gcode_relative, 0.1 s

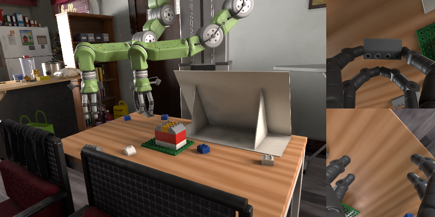R 421 -360 100, -1 -1 -100, -86 -52 1, 100, tips 19 -58 146, 18 58 146, -18 57 147, -18 -57 147. L 331 -160 92, 0 0 -100, 65 76 0, 56, tips 19 39 146, 18 -33 146, -18 -6 139, -18 4 139. Base. Camera 1180 341 358, -87 -42 -25, -42 91 -6

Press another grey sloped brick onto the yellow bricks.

T1 G91 G1 X17.5 Y13.9 Z-2.7 A-0.2 B-0.1 C7.1 S100.2
T2 G91 G1 X9.0 Y14.4 Z6.8 A-0.1 B0.0 C9.7 S41.6
